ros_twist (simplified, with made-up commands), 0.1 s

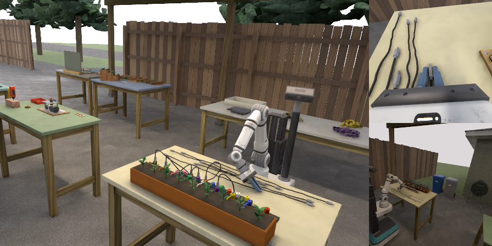R 486 190 18, -4 76 -65, 100 6 0, 14. Base. Camera 1868 740 816, -74 -61 -29, -65 76 6

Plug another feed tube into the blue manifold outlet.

twist: {linear: {x: -0.006, y: -0.002, z: 0.126}, angular: {x: -0.36, y: -0.09, z: 0.34}}
gripper: {position: 0.000}
cmd_vel: {linear: {x: 0.000, y: 0.000}, angular: {z: 0.00}}
